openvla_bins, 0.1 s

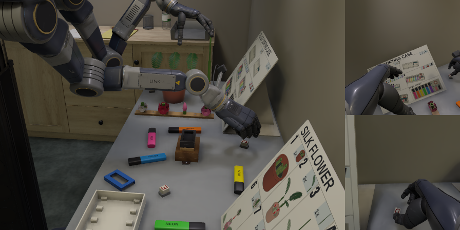R 228 52 1041, 30 65 70, 83 19 -53, 25, tips 15 19 124, 15 74 126, 6 44 74, -10 41 66, -21 40 60. L 82 -278 1219, 25 96 11, -96 23 16, 96, tips 15 12 123, 21 -106 124, 4 -106 125, -13 -107 122, -28 -104 102. Base. Camera 558, 0 -90 -43

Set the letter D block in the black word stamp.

128 128 128 128 128 128 66 128 128 128 128 128 128 128 128 128 128 128 128 128 128 128 128 128 128 128 128 128 255 128 128 128 128 128 128 128 128 128 128 128 128 128 128 128 128 128 128
